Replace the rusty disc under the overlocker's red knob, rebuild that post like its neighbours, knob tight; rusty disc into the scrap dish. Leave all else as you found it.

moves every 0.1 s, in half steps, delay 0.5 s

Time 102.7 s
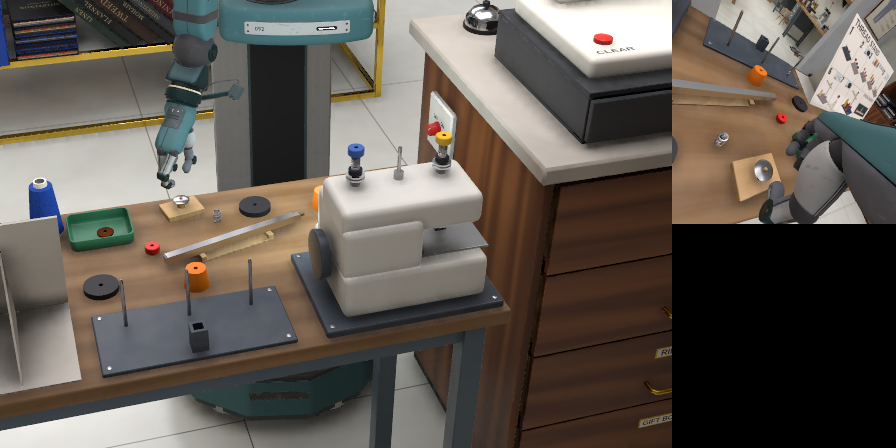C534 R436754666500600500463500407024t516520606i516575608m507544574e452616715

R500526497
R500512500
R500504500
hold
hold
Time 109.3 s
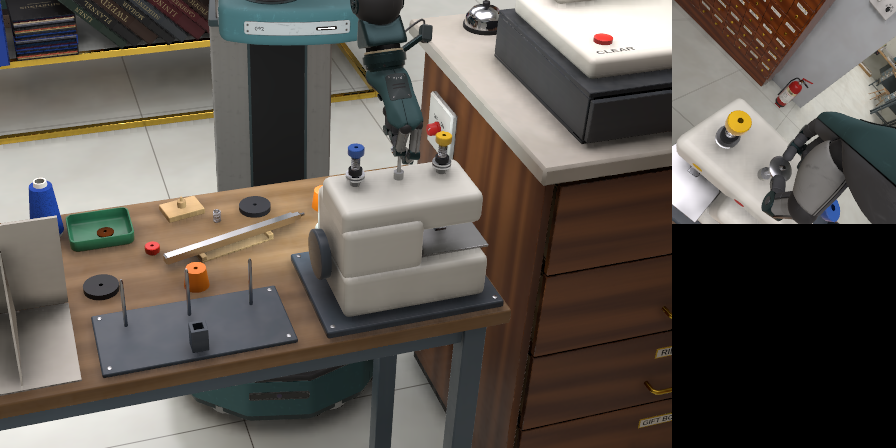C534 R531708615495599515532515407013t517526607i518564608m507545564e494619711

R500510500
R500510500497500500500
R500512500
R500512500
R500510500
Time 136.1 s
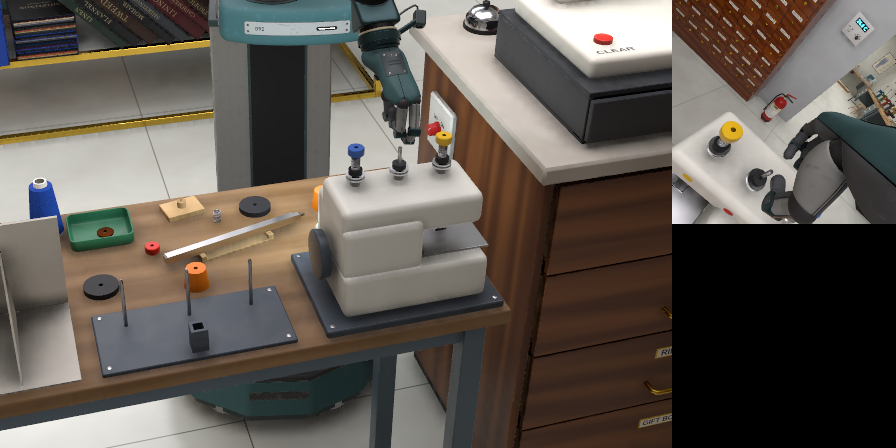C534 R528698616500600500532500405014t517527607i518568608m507544574e490610719

R412554543503516500500
R418562541500514500500
R422570539500514500500
R423572538501514502500
R423574538501514502500
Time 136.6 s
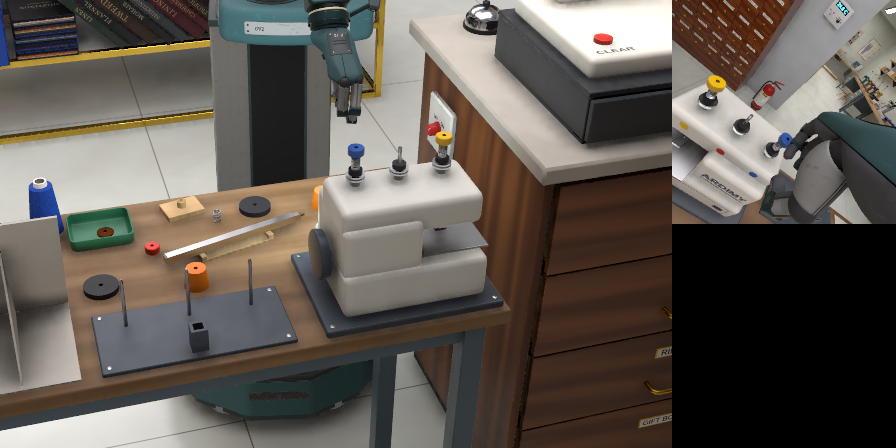C534 R505701629500600500519500402014t517527607i518568608m507544574e481602730

R423574538500516500500
R425574536500516500500
R425574536501516502500
R423574538501516502500
R426572538500518500500
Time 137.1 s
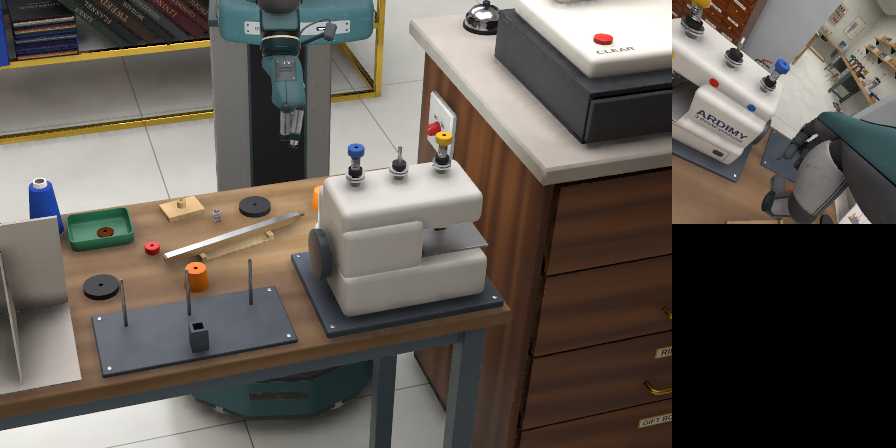C534 R485720640500600500505500400014t517527607i518568608m507544574e476603728

R426574538500518500500
R428572537498516501500
R443564528498514501500
R462550519500510500500
R480528510
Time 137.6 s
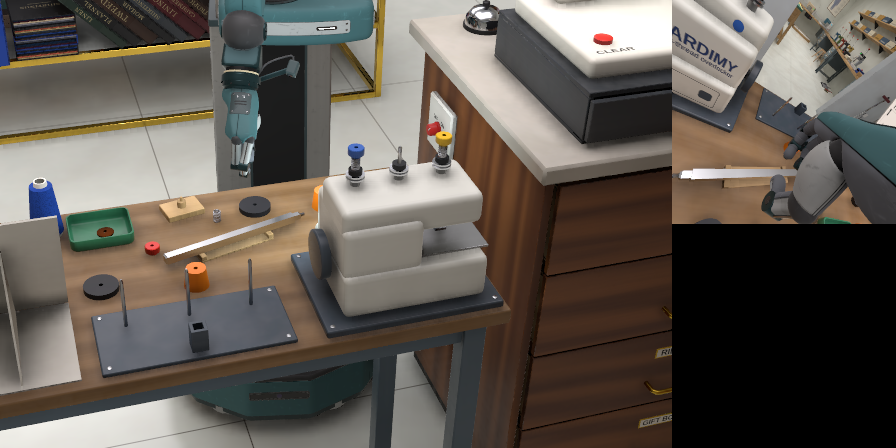C534 R465740650501600500489500401014t517527607i518568608m507544574e468609719

R492508503
hold
hold
hold
hold
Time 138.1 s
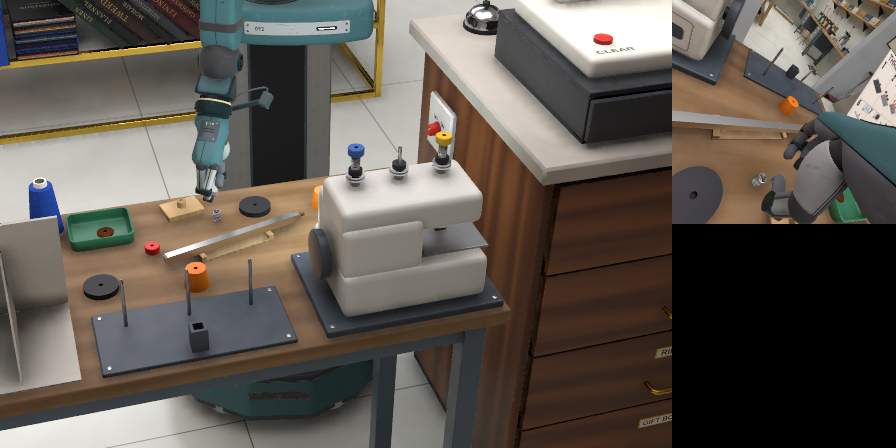C534 R453755656500600500478500402014t517527607i518568608m507544574e460618709

R502522499
R503544498500498500500
R503550498
R502546499
R500530500
R500514500
hold
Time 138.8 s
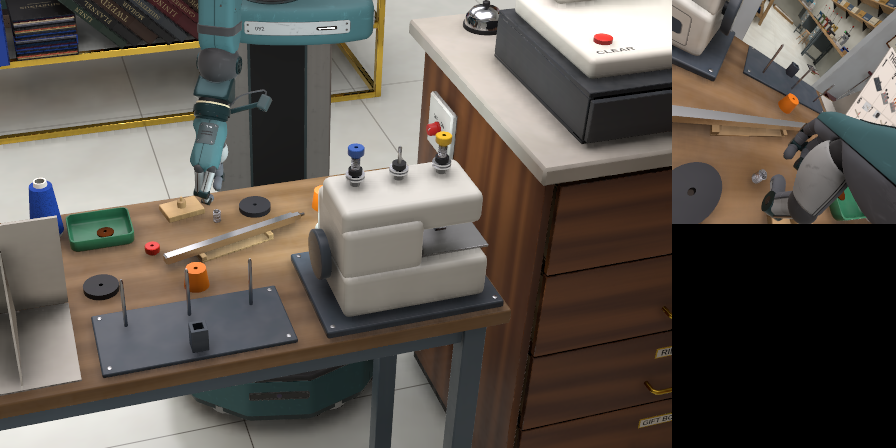C534 R453757656500600500478500402014t517527607i518568608m507544574e460620708

hold
Rt500505500i500495500
hold
Ri500495500
Ri500495500
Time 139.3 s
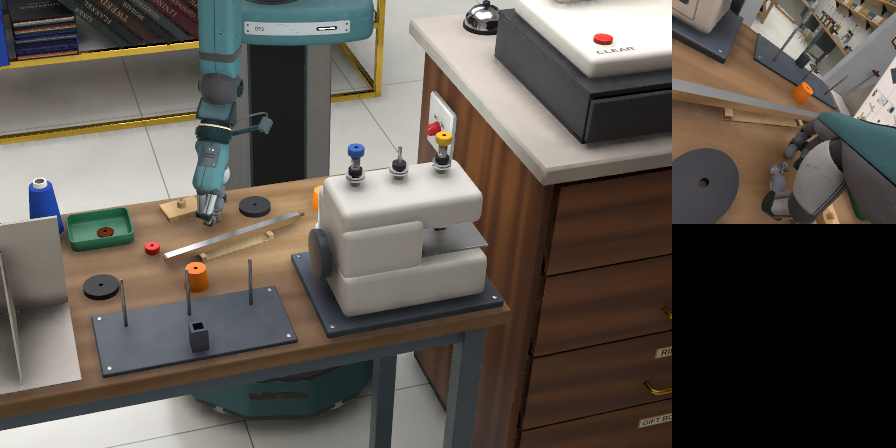C534 R453767656500600500479500402014t517527607i518568608m507544574e459628701

Rt500501500i500495500
Rt500501500i500495500
Rt500503500i500495500
Rt500499499i500499499
Rt500501498i500498498m500500499
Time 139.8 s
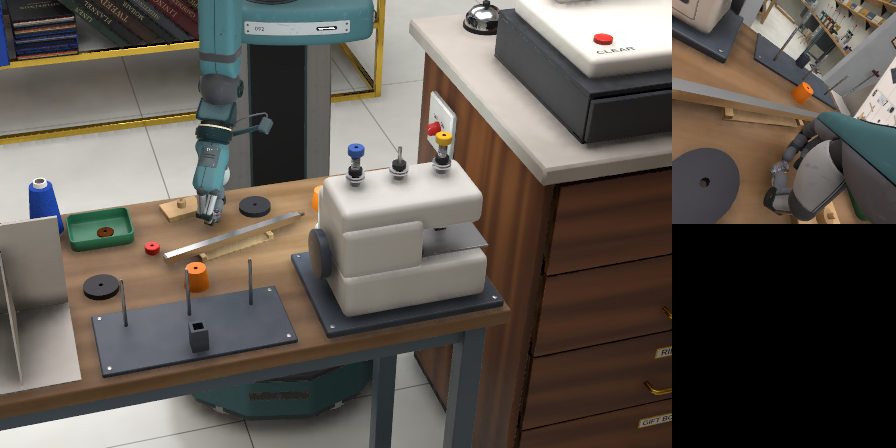C534 R453767656500600500479500402006t517531607i518562608m507544574e459628701

Rt501502498i501497498m500500497
Rt501504499
Rm500500497
Ri500496499m500500497
Rt500503499m500500497
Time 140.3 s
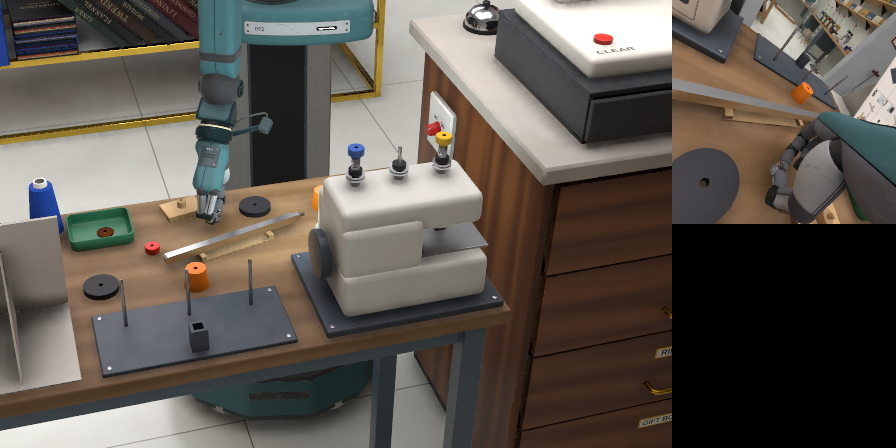C534 R453767656500600500479500402004t517532606i518558608m507544574e459628701

Rm500500497
R500498500
R500488500i501496498m500500497
R500478500
R500472500
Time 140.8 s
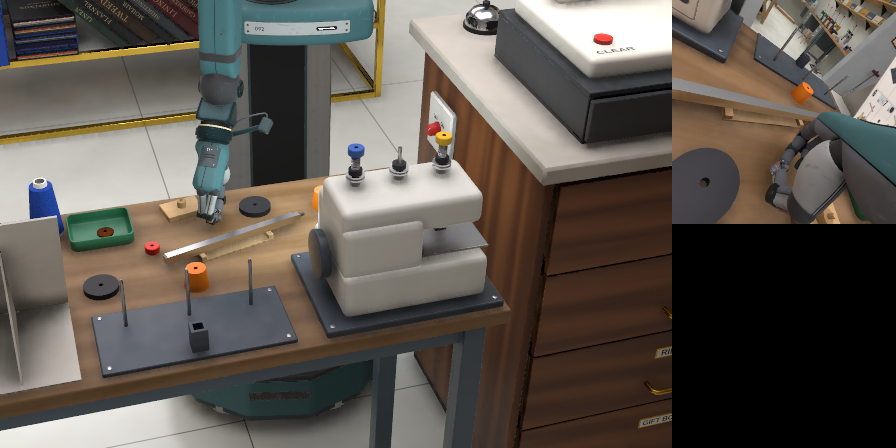C534 R453767656500600500479500402002t518533606i518557608m507544569e459628701

R502466499
R514446492500496500500
R532428483500492500500
R551420474500486500500
R563422468502484499500
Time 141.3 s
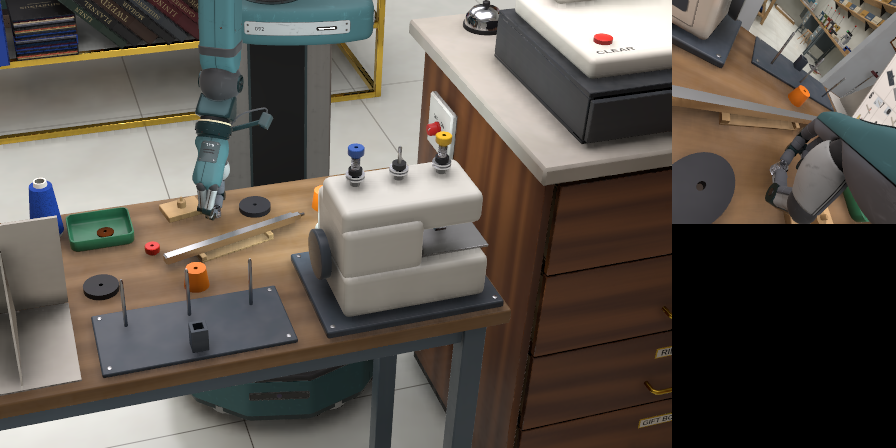C534 R453763656500600500479500402002t518533606i519557608m507544565e459624704

R570422463502484499500
R571422462500482500500m500501499
R572422463500482500500
R572422463500484500500
R572422463500486500500
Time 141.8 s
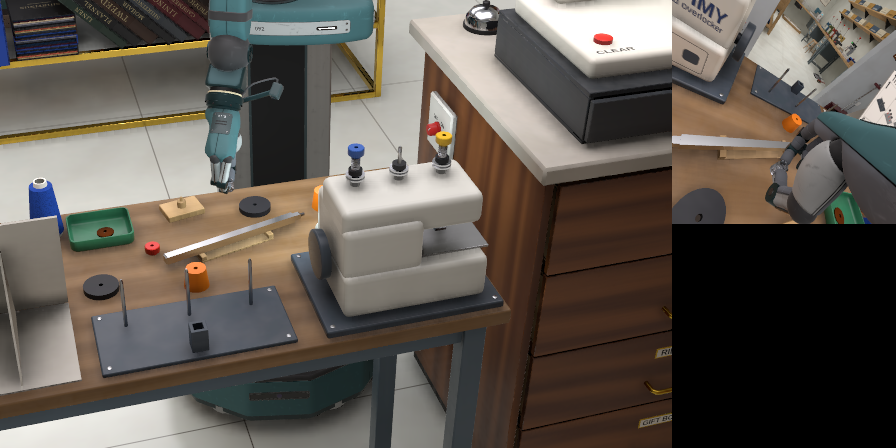C534 R461746652500600500487500401002t518533606i519557608m507544565e465614713

R572422463500486500500
R572422463500486500500
R574424462500486500500
R577426462499486498500
R578432461499486498500
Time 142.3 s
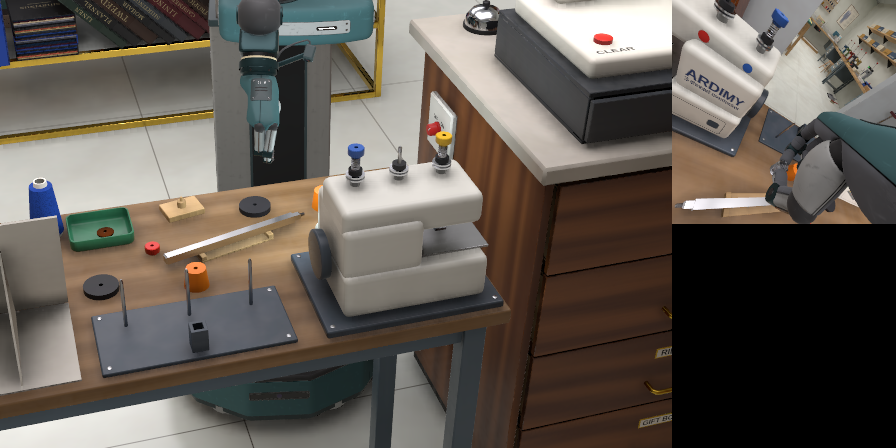C534 R480725641499600500503500400003t518533606i519557608m507545564e474605725

R583440458502486499500
R591450454502486499500
R594468452499486498500
R595488454499486498500
R586516458499488498500
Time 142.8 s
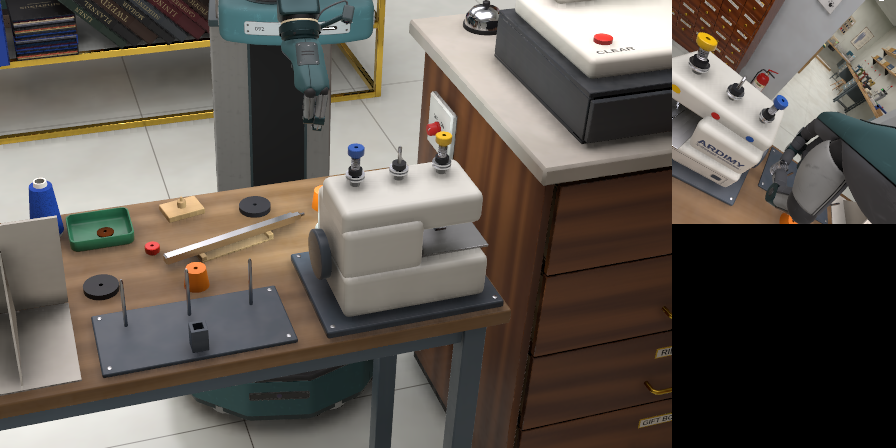C534 R501702630500600500518500402003t518533606i519557608m507545564e480602731

R569538466499490498500
R538536481
R514522495
R503510500
hold
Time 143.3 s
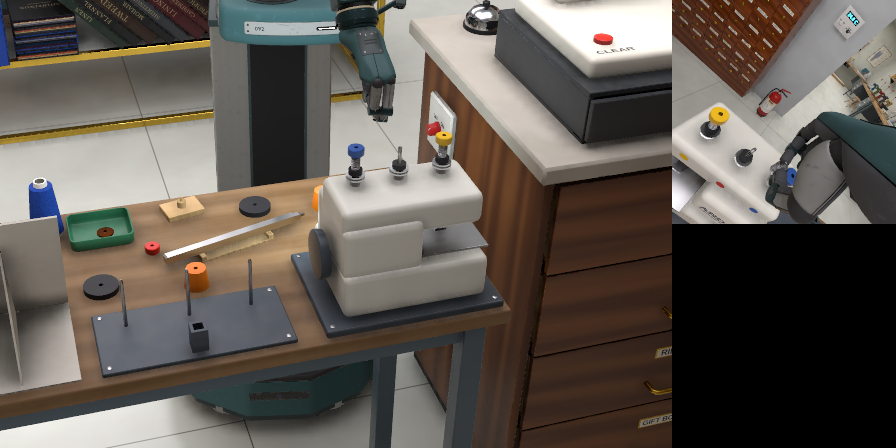C534 R526696617500600501530501405003t518533606i519557608m507545564e489609721

hold
hold
hold
R497502500
R496504498
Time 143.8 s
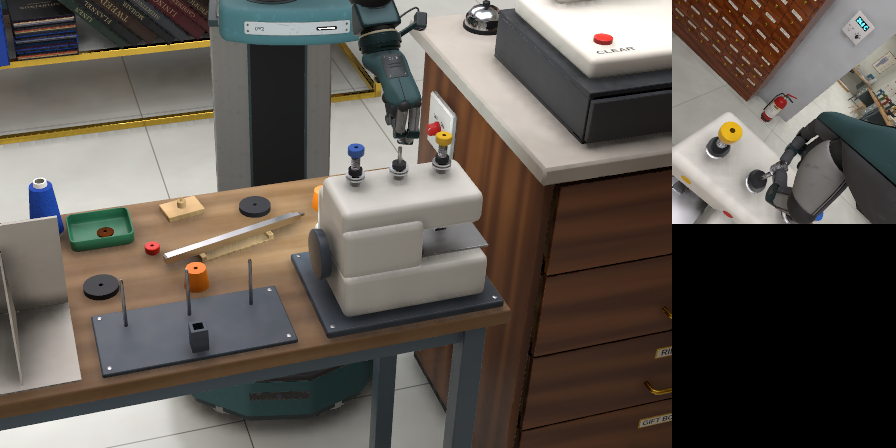C534 R531701614500600500532500405003t518533606i519557608m507545564e491613717

R497506500
R499508498500500500500
R500510500
R500510500
R498512501
R498512501
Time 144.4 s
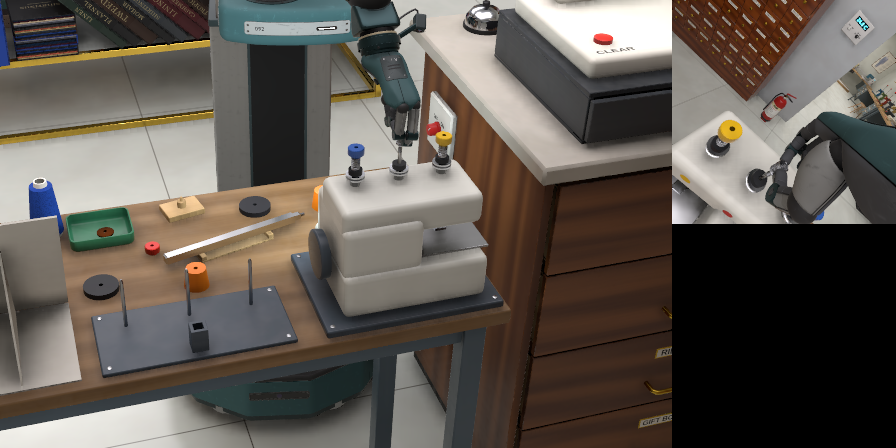C534 R530702614500600500532500405003t518533606i519557608m507545564e491613716

R500510500
R500510500
R500510500
R500510500
R500510500
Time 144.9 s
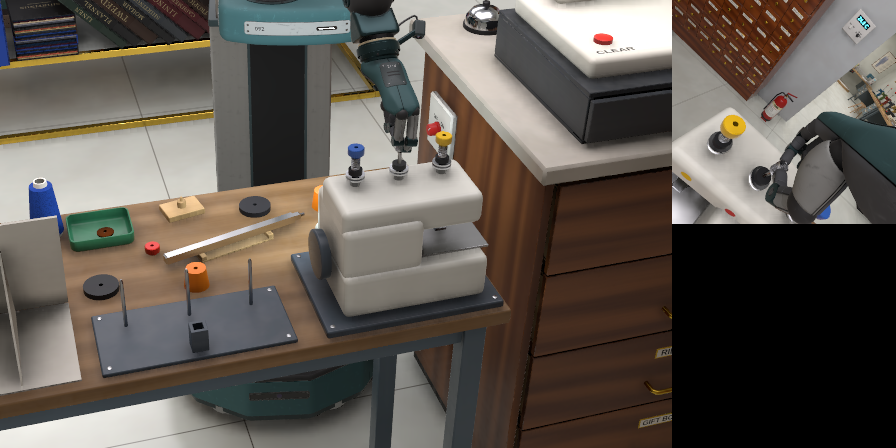C534 R530705614500600500532500405003t518533606i519557608m507545564e492614715

R500510500t499502499i501495497
R500510500
R500508500
R500506500
hold
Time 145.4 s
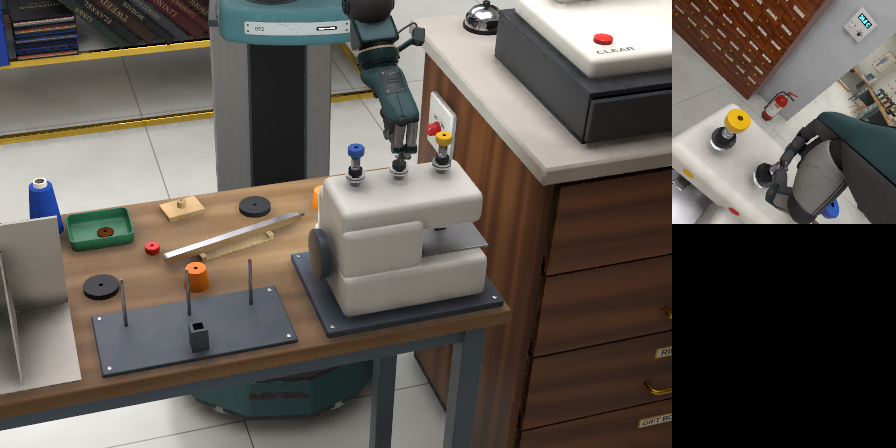C534 R530708614500600500532500405003t518533606i519557608m507545564e492615714

hold
hold
Rt500501500i500498499
Rt500501500i500499500
Rt500498500i500502500
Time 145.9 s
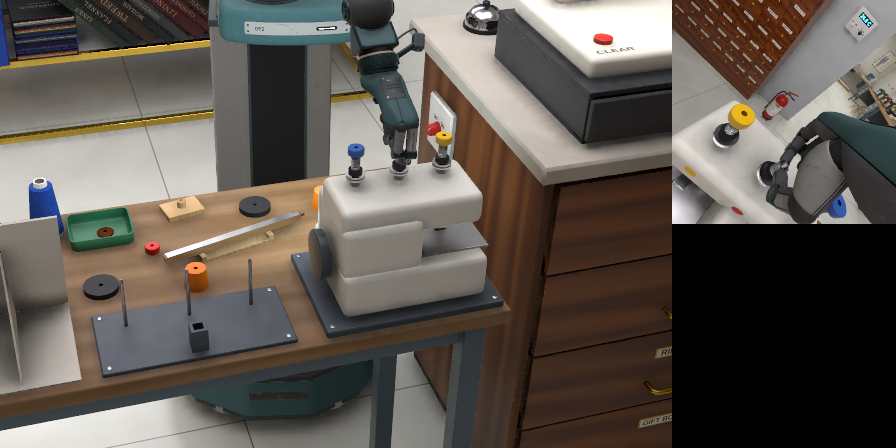C534 R530710614500600500532500405003t517533606i519557608m507545564e492616714

Rt500496500i500504500
Rt500496500
Rt500497500
Rt500500499i499503500m500499504
Rt500501500m500500506
R500484500m499500506
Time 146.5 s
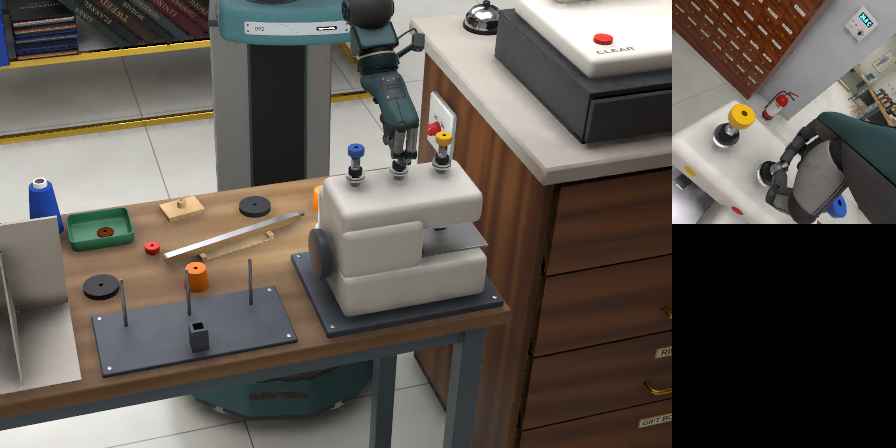C534 R530710614500600500532500405006t517531607i519560608m507545564e492616714

R500460500m499500506
R500440500
R500432500
R498448501
R500476500m500500501
